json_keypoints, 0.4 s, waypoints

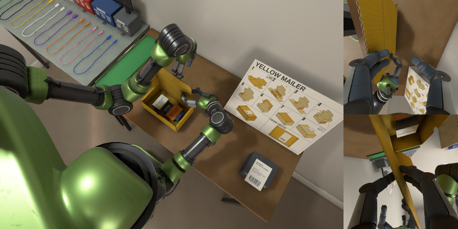R 499 -85 969, -6 93 -37, -99 0 16, 4, tips 0 -13 142, 12 4 145, -12 12 144. L 547 -39 1072, 0 0 -100, 100 -2 0, 47, tips 0 32 145, 12 -32 146, -12 -32 147. Base. Camera 135 -301 1757, 29 24 -93, 61 -79 -2
{"right": {"points": [506.1, -196.1, 1013.3, 510.8, -84.7, 967.4, 487.3, -84.6, 971.4], "thumb": [0.0, -12.9, 142.1], "index": [11.5, 4.1, 144.7], "middle": [-11.5, 12.0, 144.5]}, "left": {"points": [547.1, -38.8, 1191.8, 580.2, -39.3, 1071.7, 513.2, -38.1, 1071.9], "thumb": [0.0, 32.4, 145.0], "index": [11.5, -31.8, 146.4], "middle": [-11.5, -31.7, 146.7]}, "base": [0.0, 0.0, 0.000]}

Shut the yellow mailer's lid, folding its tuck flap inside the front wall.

{"right": {"points": [506.4, -195.9, 1006.4, 509.1, -84.7, 960.2, 489.4, -84.6, 963.7], "thumb": [0.0, 2.2, 135.2], "index": [11.5, -9.7, 138.2], "middle": [-11.5, -0.7, 139.3]}, "left": {"points": [505.7, -37.6, 1195.3, 554.5, -38.6, 1080.6, 487.9, -37.1, 1071.9], "thumb": [0.0, 32.0, 145.1], "index": [11.5, -32.3, 146.2], "middle": [-11.5, -31.4, 146.7]}}
